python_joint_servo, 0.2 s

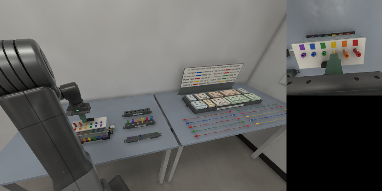R joints 5 28 91 0 61 25, 500 -102 177, 1 0 -100, 50 87 0, 0. Torso joints 431. Base. Camera -106 -59 691, 62 -55 -56, -67 -74 0
arm.servo_j([0.082, 0.480, 1.590, -0.003, 1.062, 0.439])
arm.gripper.move(0.000)
torso.move(0.431)
base.move(0.000, 0.000, 0.000)

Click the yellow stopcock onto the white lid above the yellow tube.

arm.servo_j([0.082, 0.477, 1.588, 0.000, 1.077, 0.439])
torso.move(0.430)
